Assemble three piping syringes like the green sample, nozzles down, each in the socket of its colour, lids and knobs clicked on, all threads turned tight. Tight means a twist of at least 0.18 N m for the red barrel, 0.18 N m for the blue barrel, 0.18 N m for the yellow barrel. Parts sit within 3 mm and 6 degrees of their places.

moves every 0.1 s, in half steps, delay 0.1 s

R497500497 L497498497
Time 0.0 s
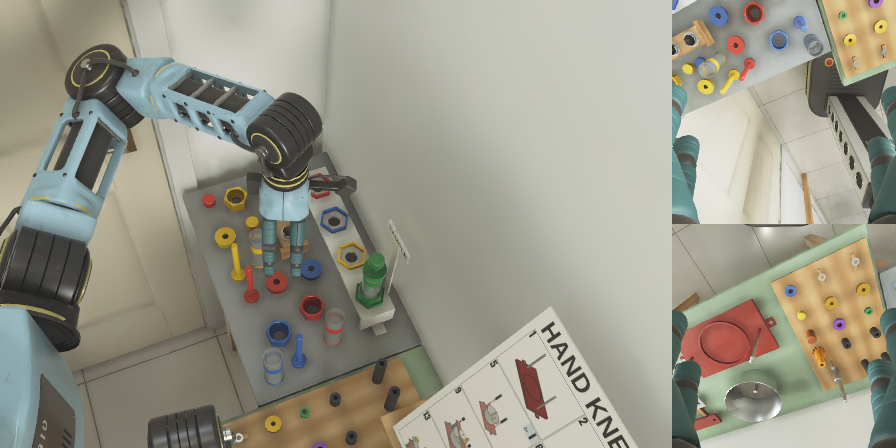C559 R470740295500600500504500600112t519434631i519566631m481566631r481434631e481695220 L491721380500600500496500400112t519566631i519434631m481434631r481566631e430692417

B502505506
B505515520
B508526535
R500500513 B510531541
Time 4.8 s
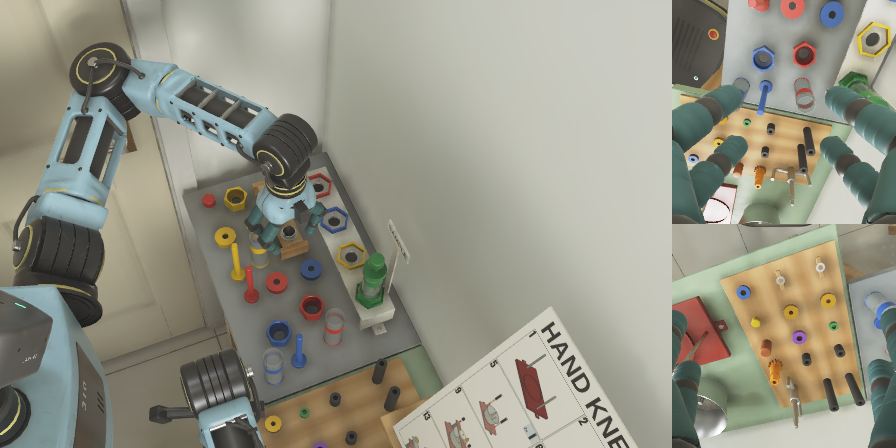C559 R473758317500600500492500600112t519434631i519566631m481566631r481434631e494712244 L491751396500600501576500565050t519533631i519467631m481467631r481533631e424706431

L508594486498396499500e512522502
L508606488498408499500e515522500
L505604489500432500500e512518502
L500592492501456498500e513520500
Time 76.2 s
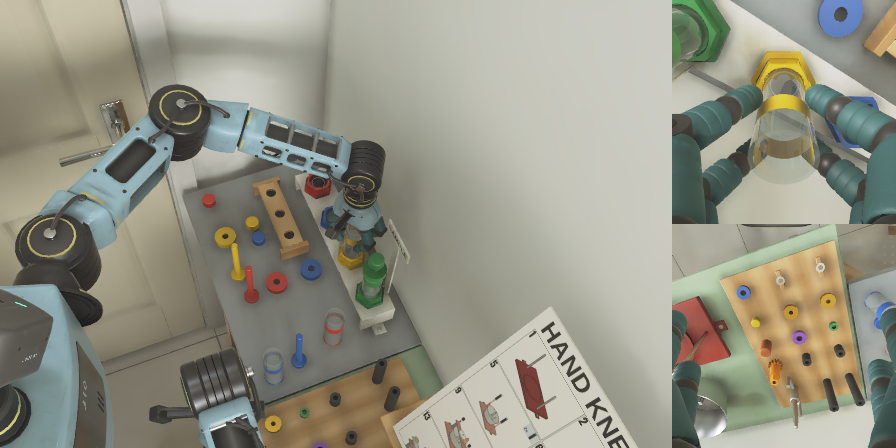C559 R473758317500600500492500600112t519434631i519566631m481566631r481434631e494713244 L522795421500600500416500554025t519520631i519480631m481483630r481518630e447721425

hold
Lm500498501r500501501
Lm500497501r500502501
Lt499495500i500506500m500503501r500497501
Lr500496500
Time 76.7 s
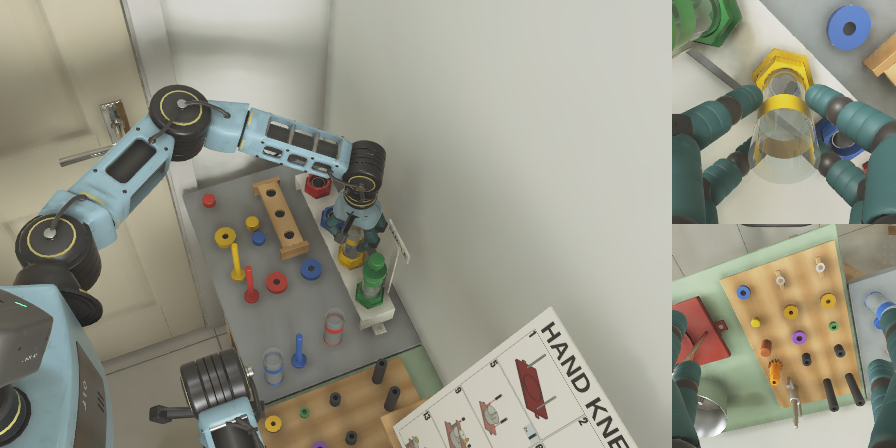C559 R473758317500600500492500600112t519434631i519566631m481566631r481434631e494713244 L522795421500600500410500543025t519520631i519480631m481482631r481519631e448721425

Lt499495500r500495500
L499496498498502499500t500500499m500501500r500495500
L499496498500510500500t500497499i500505498m500504499r500496499
L499498498501550498500t500492497i500513495m500512495r500489495
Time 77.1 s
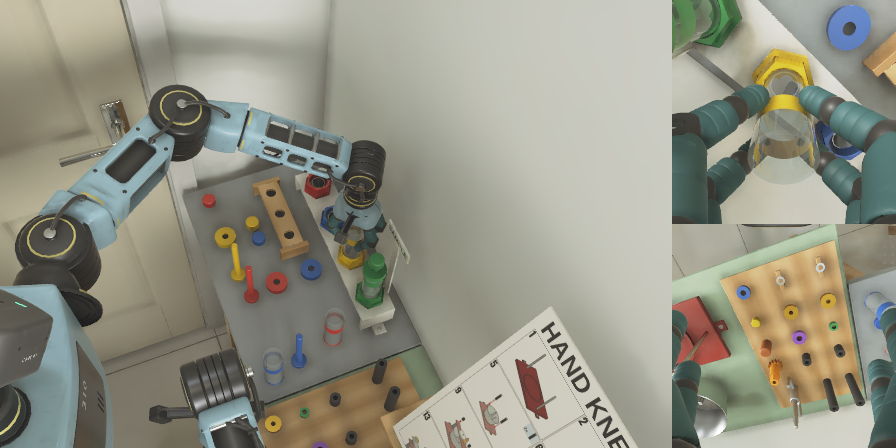C559 R473758317500600500492500600112t519434631i519566631m481566631r481434631e494713244 L522795421500600500410500543017t518517631i519483632m481484631r481516631e448721425

L497498497501594498500t500490497i500515494m500515494r500487494
L497498497500626500500i500515494m500515494r500486494
L496498499502636501500t500490496i500516493m500516493r500485494
L498498499502640501500t500489496i500518492m500517493r500484493
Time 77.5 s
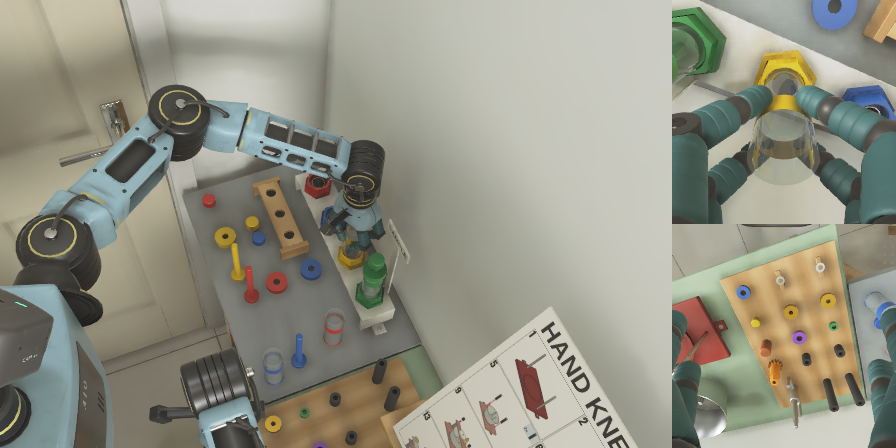C559 R473758317500600500492500600112t519434631i519566631m481566631r481434631e494713244 L522795421500600500438501578013t519514630i519485631m481486631r481514631e447721425

L499498498502640501500i500519491m500518492r500483492e505496497
L499498498500642500500
L499498498500642500500i500518492
L499498498501640498500
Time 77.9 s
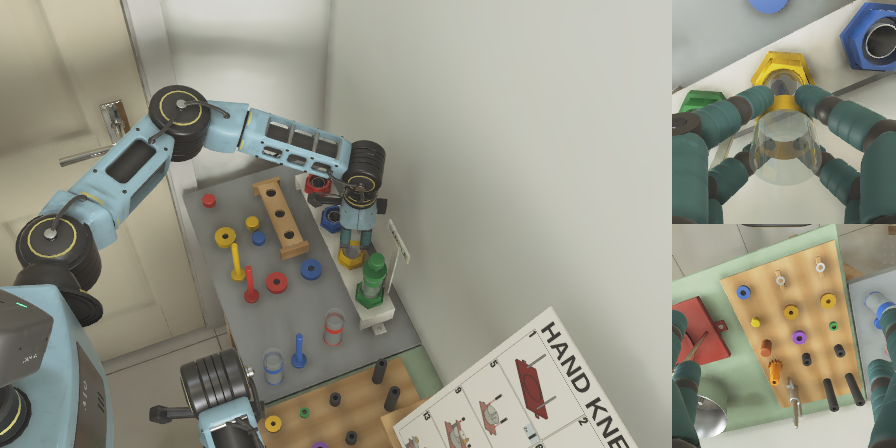C559 R473758317500600500492500600112t519434631i519566631m481566631r481434631e494713244 L522796421500600500518500598012t519514630i519486630m481487630r481514630e448721425

L497498497502640499500
L496498499502640499500
L498498499502642501500
L498498499502642501500e505496497
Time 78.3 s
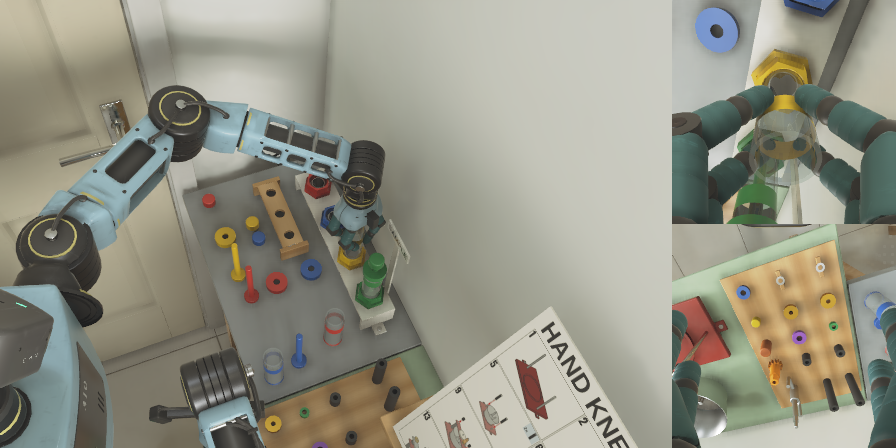C559 R473758317500600500492500600112t519434631i519566631m481566631r481434631e494713244 L522796421500600500586500551012t520514630i519486630m481487630r481514630e447721425

L499498498502634501500
L499498498501594498500
hold
hold
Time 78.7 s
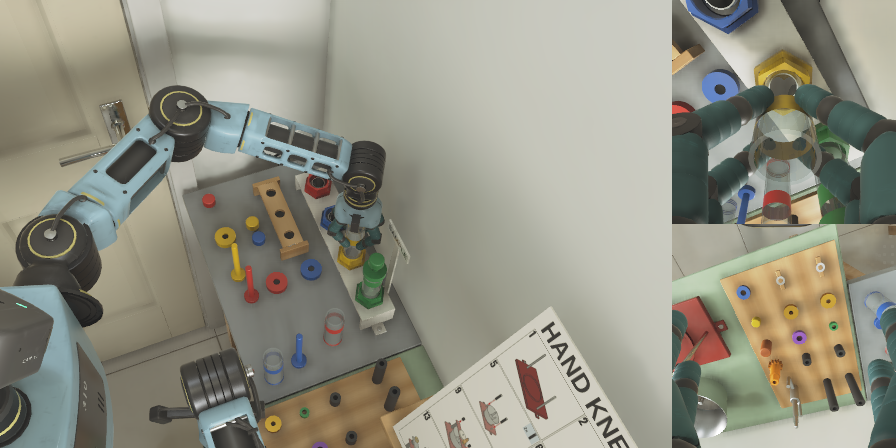C559 R473758317500600500492500600112t519434631i519566631m481566631r481434631e494713244 L522796421500600500597500476012t520514630i519486630m481487630r481514630e448721425

Lt499493497i501512495m501511495r501489495
Li501512495r501489495
Lt499495498i501509497m501508497r501491497
Lt500498499i500503499m500503499r500497499
Lt500501500i500499500m500499500r500501500
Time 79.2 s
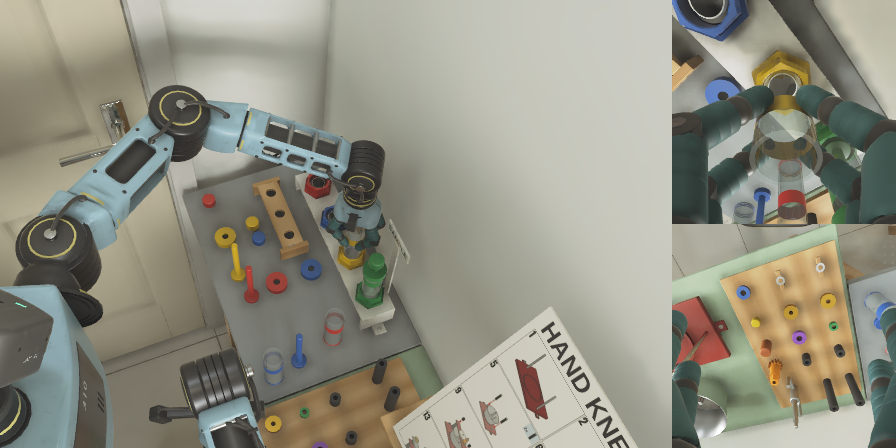C559 R473758317500600500492500600112t519434631i519566631m481566631r481434631e494713244 L522796421500600500595500470013t519515630i519486631m481486630r481514630e447721425

L496496499500498500500t500502500i500497500m500497500r500503500
L496496499500490500500t500504500i500496500m500496500r500503500
L499498498500450500500t500503500
L499498498500406500500r500502500
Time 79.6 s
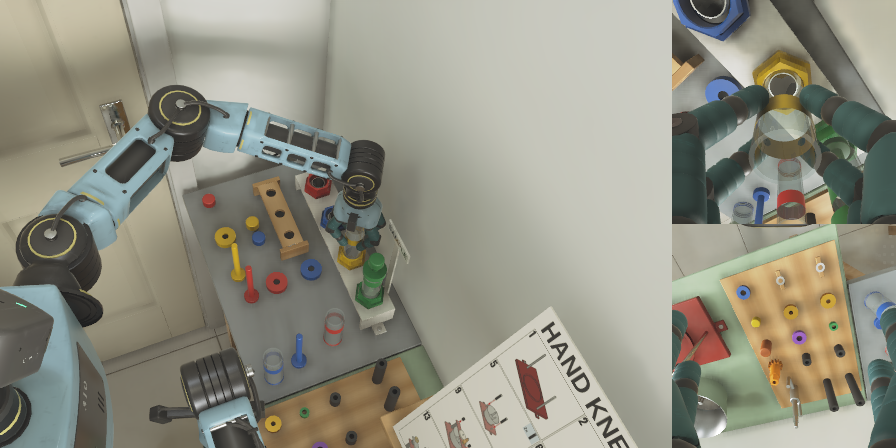C559 R473758317500600500492500600112t519434631i519566631m481566631r481434631e494713244 L522796421500600499596500472019t519517631i519483631m481483630r481517631e447721425

L499498498500376500500
L499498498500364500500
L496498499500360500500t500501500i500499500m500499500r500501500
L496498499500358500500m500498500r500501500e507496498
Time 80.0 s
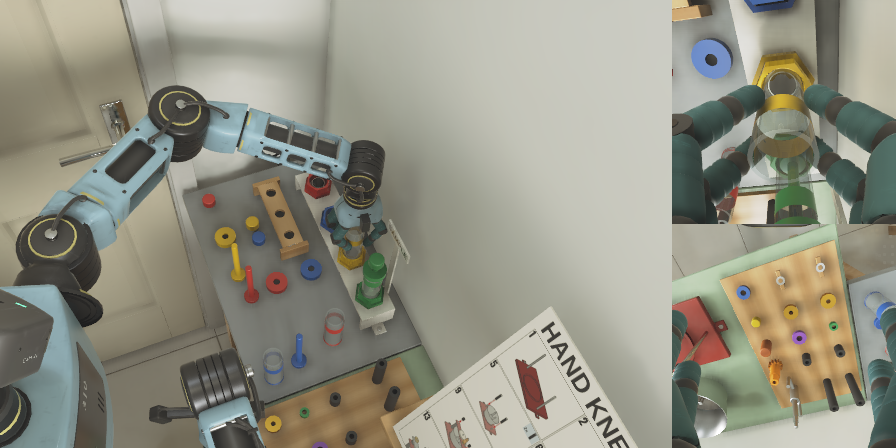C559 R473758317500600500492500600112t519434631i519566631m481566631r481434631e494713244 L522796421500600500594500535022t519519631i519481631m481482630r481519631e447721425

L497498497500358500500t499501500i500499500r500501500
L499498498498360499500i500499500r500501500
L499498498498360499500
L499498498498360499500
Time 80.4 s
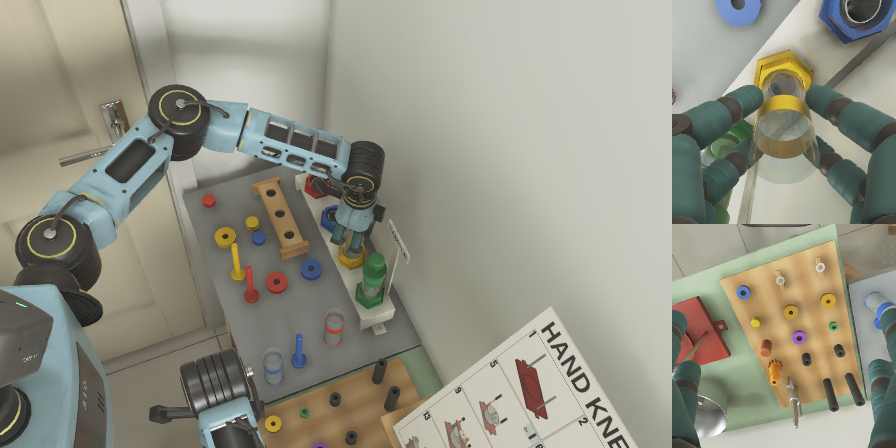C559 R473758317500600500492500600112t519434631i519566631m481566631r481434631e494713244 L522796421500600500534500594024t519520631i519480631m481480631r481520631e447721425

L499498498500358500500
L499498498500358500500
L498498499498360499500e507496498
L496498499498368499500
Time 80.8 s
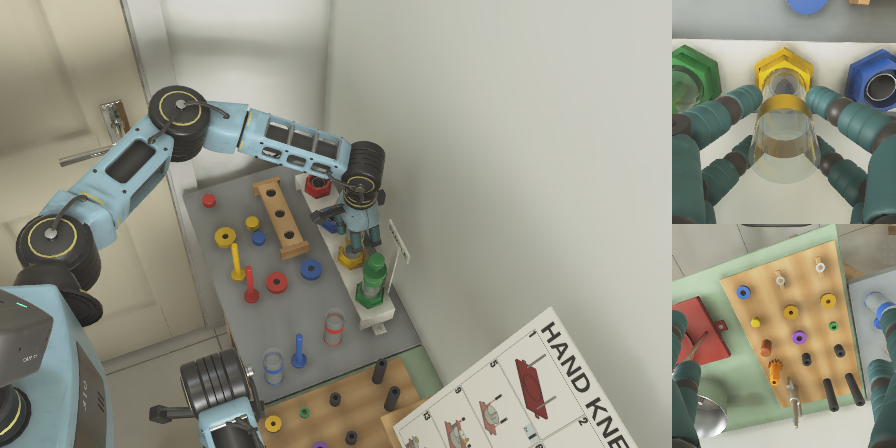C559 R473758317500600500492500600112t519434631i519566631m481566631r481434631e494713244 L522796421500600500452500587025t518520631i519479631m481480631r481520631e447721425

L496498499498406499500
L497498497
L499498498500484500500
hold
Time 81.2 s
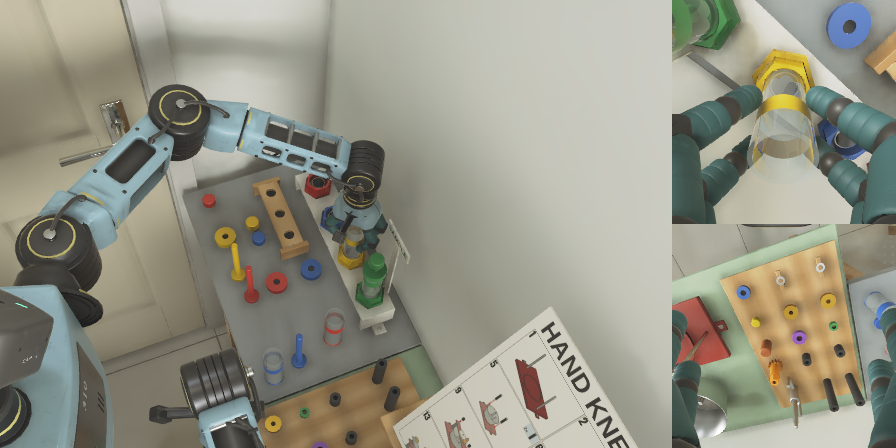C559 R473758317500600500492500600112t519434631i519566631m481566631r481434631e494713244 L522796421500600500410500544025t518520631i519479631m481480631r481520631e447721425

hold
L497498497500502500500t500496500i500505500m500504500r500496500
hold
L497498497500502500500t500496500i500505500r500496500
